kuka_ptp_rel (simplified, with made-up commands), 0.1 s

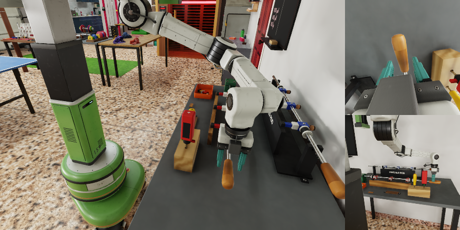R joints -9 69 94 78 -70 -82 19, 755 -298 923, 0 0 -100, -100 0 0, 54. Torso joints 544. Base. Camera 693 -782 1366, -23 83 -50, 96 26 0

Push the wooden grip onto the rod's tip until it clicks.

PTP_REL {A1 -0.21, A2 1.10, A3 -0.88, A4 1.24, A5 -0.84, A6 -1.37, A7 -0.59}
